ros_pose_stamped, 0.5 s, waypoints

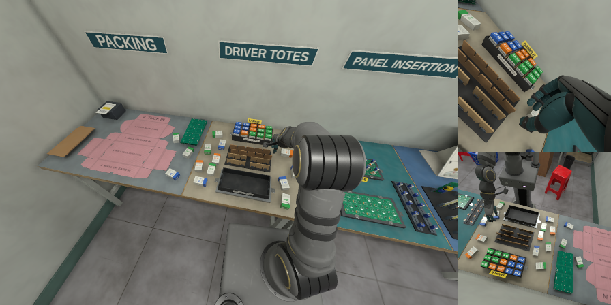R 534 6 160, -1 0 -100, 100 -3 -1, 22, tips 13 21 105, 18 55 106, 3 56 105. Base. Camera 15 167 752, 62 7 -78, 12 -99 0
pose: {position: {x: 0.5340, y: 0.0062, z: 0.1603}, orientation: {x: -0.717, y: -0.697, z: 0.003, w: 0.001}}
gripper: {position: 0.0218}
thumb: {thumb_x: 0.0126, thumb_y: 0.0210, thumb_z: 0.1048}
index: {index_x: 0.0177, index_y: 0.0551, index_z: 0.1058}
middle: {middle_x: 0.0035, middle_y: 0.0557, middle_z: 0.1055}
base: {forward: 0.0000, left: 0.0000, turn_left: 0.000}

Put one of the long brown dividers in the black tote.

pose: {position: {x: 0.6112, y: 0.0912, z: 0.0986}, orientation: {x: -0.723, y: -0.691, z: 0.003, w: 0.000}}
gripper: {position: 0.0071}
thumb: {thumb_x: 0.0126, thumb_y: 0.0270, thumb_z: 0.1036}
index: {index_x: 0.0177, index_y: 0.0507, index_z: 0.1046}
middle: {middle_x: 0.0035, middle_y: 0.0515, middle_z: 0.1043}
